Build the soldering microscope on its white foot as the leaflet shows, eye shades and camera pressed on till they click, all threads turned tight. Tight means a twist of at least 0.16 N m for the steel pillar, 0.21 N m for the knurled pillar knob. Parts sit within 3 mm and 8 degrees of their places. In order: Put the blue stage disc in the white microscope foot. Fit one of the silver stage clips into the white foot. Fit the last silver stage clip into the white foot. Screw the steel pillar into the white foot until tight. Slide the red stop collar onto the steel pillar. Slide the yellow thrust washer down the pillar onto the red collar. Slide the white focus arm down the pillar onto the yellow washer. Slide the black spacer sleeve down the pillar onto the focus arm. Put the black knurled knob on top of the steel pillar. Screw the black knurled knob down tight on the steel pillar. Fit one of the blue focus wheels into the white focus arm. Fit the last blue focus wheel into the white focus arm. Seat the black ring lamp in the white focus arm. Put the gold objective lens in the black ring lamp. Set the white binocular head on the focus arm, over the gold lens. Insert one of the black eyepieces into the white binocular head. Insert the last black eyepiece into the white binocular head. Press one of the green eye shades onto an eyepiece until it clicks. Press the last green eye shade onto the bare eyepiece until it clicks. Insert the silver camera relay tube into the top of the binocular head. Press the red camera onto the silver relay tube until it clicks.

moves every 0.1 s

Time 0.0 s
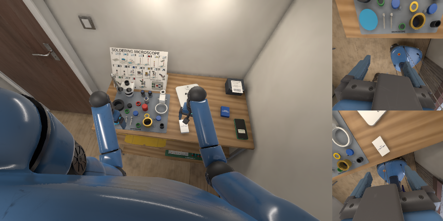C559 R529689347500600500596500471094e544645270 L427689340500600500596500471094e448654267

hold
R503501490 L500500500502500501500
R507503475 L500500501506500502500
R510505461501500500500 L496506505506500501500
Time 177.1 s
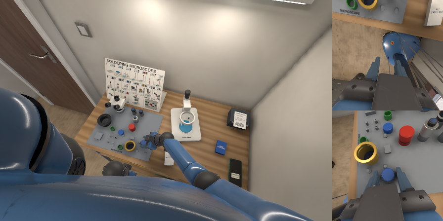C559 R460732330436574518526500596050e533646262 L452703275501600505596500471042e440626195

hold
hold
hold
hold
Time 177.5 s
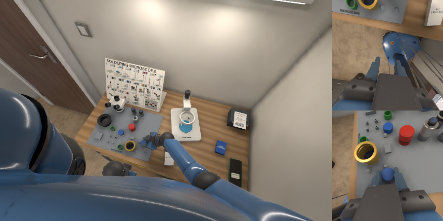C559 R460733330436574518526500596036e533647262 L452703275501600505596500471042e440626195

R500500500
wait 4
R500500501
hold
hold
hold
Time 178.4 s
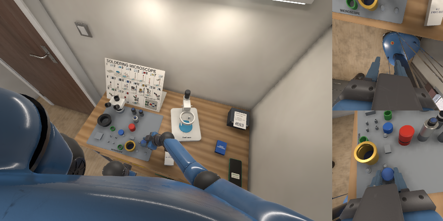C559 R460733331436574518526500596035e533646262 L452703275501600505596500471042e440626196

R502485502499501501500
R506471503497503502500
R515472506494507504500
R522478510490510507500
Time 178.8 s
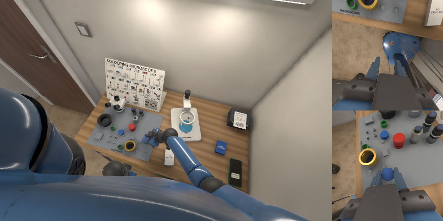C559 R465722333434573518534508594035e538649257 L452703275501600505596500471042e440626196

R525482512489512509500
R525483513489512509500
R525483513489512508500
R525483513489512508500
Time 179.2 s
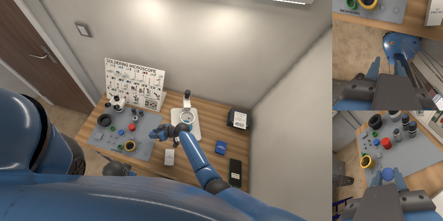C559 R476714338428567519548529583035e543650256 L452703275501600505596500471042e440626195

R525483512489512508500
R525483512489512508500
R525484513489512508500
R525484513489511508500
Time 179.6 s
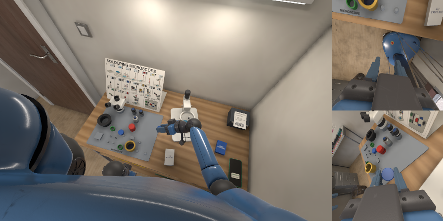C559 R488707344424561521557549566035e547651256 L452703275501600505596500471042e440626196

R526483513489511508500
R526483513489512508500
R525483513489512508500
R525483513489512508500
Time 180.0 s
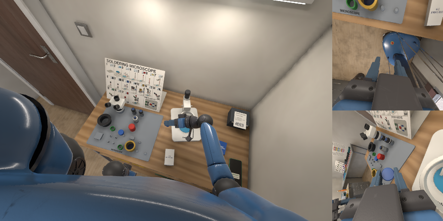C559 R499699350421555525560566545035e550650257 L452703275501600505596500471042e440626195

R526483513489512508500
R526484513489512508500
R526484513489512508500
R526483513489511508500
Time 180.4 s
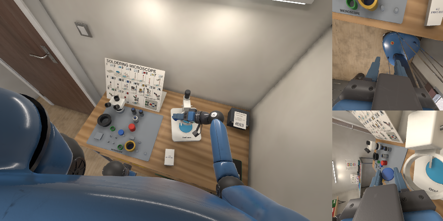C559 R511692356419550531557579521035e554650258 L452703275501600505596500471042e440626195

R526483514489511508500
R526484514489512508500
R526486513489512508500
R526489512489512508500
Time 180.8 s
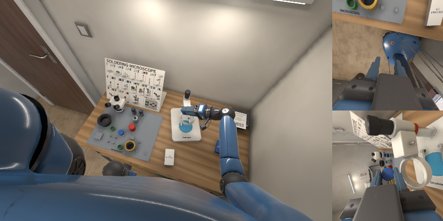C559 R523685362419546537548587496035e557649261 L452703275501600505596500471042e440626195

R526494513490512508500
R527498514490512509500
R527503514490511510500
R527508514490511510500
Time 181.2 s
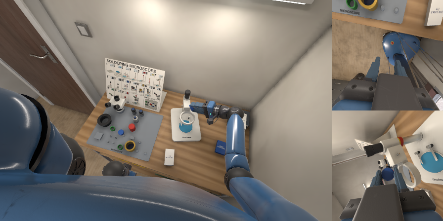C559 R535685368420541545533591475035e561647265 L452703275501600505596500471042e440626196

R528513514490512510500
R528517514491512510500
R528520514491511510500
R526520514491511510500
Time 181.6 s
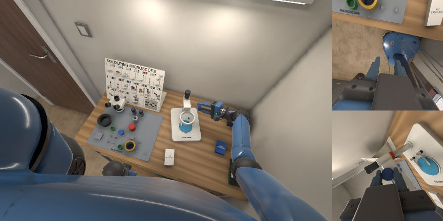C559 R547693375423535553512590457035e567642273 L452703275501600505596500471042e440626196

R517517512492510508500
R507514509494508506500
R502508505497504503500
R500502501499501501500
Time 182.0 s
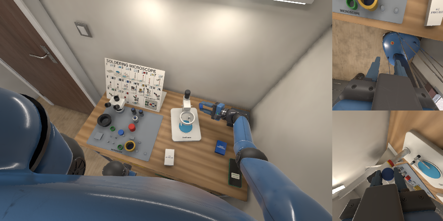C559 R550698378425533557500587450035e571637280 L452703275501600505596500471042e440626195

hold
hold
R489500500
R478500500
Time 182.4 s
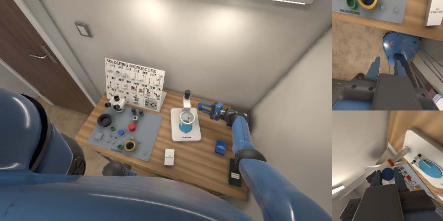C559 R547699378425533557500587450035e570637280 L452703275501600505596500471042e440626195

R477500500
R482499500
R488499499
R494499499
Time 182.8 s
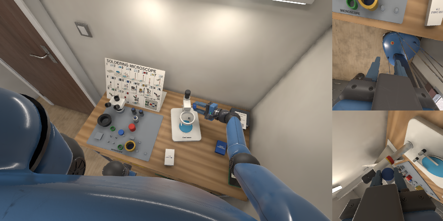C559 R540698378425533557500587450035e566640277 L452703275501600505596500471042e440626195

R496500500
R495500501
R494500500
R494500500
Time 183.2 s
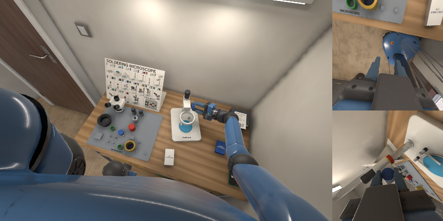C559 R538698378425533557500587450035e564641276 L452703275501600505596500471042e440626196

R494500500
R495500500
hold
hold
R500500500
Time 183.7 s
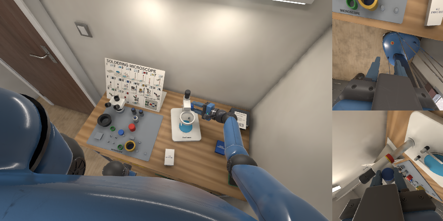C559 R536698378425533557500587450035e564641276 L452703275501600505596500471042e440626196

hold
R500500500500500500511
hold
hold
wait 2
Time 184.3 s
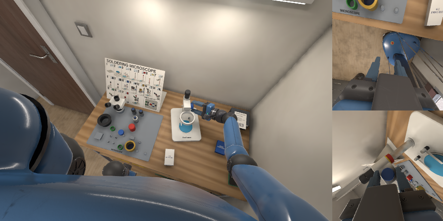C559 R536698378425533557500587450046e564641276 L452703275501600505596500471042e440626195

hold
hold
hold
R513499500
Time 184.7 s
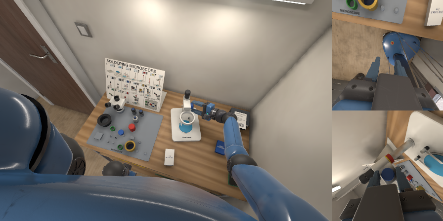C559 R536698378425533557500587450046e564641276 L452703275501600505596500471042e440626195

R525500497
R524502485496501498500
R516504471491502496500
R505504459487503495500
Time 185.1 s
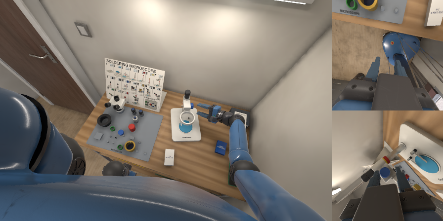C559 R546699371427539556502583444046e565645268 L451703275501600505596500471042e440626195

R497504452486503495500
R493505451486503495500
R493506452485503494503
R493506452485503494500
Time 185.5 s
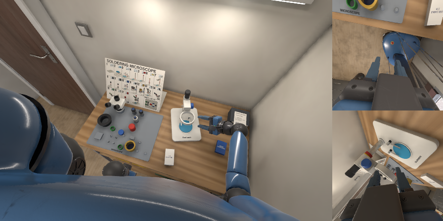C559 R545701350434558549505568427046e558653247 L452703276501600505596500471042e440626196

R493506452485504495500
R494506451485504495500
R494506450485503494504
R493505450485503494500
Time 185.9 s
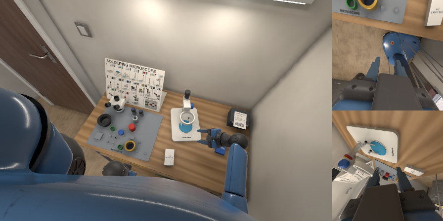C559 R542704328443573538506549413050e552655229 L452703275501600505596500471042e440626195

R493505450485503495500
R493505451485503495500
R494505454485502495500
R495504463488501496500
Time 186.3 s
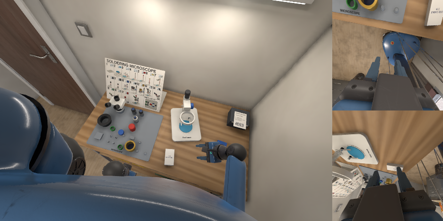C559 R540706306452585523504528404050e549653215 L452703275501600505596500471042e440626196

R496503474492501497500
R498502487
R499500497499500500500
R500500500
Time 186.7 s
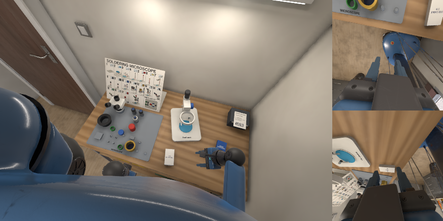C559 R539707299454587517504521402050e548653211 L452703275501600505596500471042e440626196

hold
hold
B500501500
B500505500
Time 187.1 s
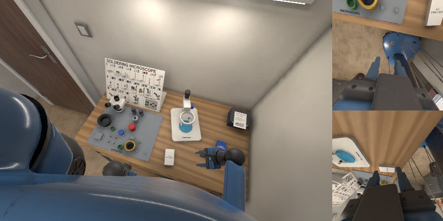C559 R539707299454587517504521402050e548653211 L452703275501600505596500471042e440626195

B500512500
B500519500
B500525500
B500530500
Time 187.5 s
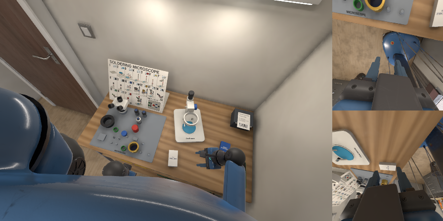C559 R538707299454587517504521402050e547653212 L451703276501600505596501471042e439626196

B500535500
B500540500
B500544500
B500547500
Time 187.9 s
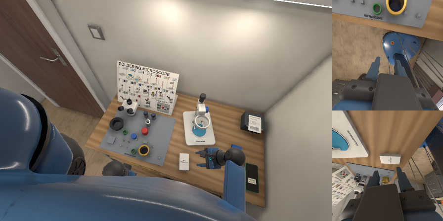C559 R539707299454587517504521402050e548653211 L451703275501600505596500471042e440626196

B499551500
B499553500
B500554500
B500554500
